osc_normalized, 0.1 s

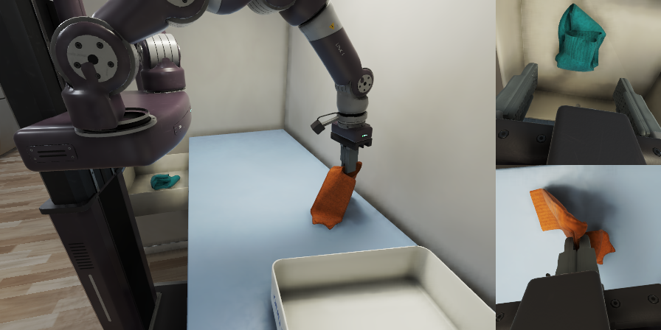R 573 -61 939, 12 3 -99, 24 -97 0, 5. L -64 412 832, 0 0 -100, 11 -99 0, 94. Base. Camera 257 -622 1236, 7 90 -44, 100 -8 -2

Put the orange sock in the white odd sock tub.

[-0.015, -0.055, 0.150, -0.002, -0.009, -0.018, 0.97, 0.000, 0.000, 0.000, 0.000, 0.000, 0.000, -1.00, 0.000, 0.000, 0.000]
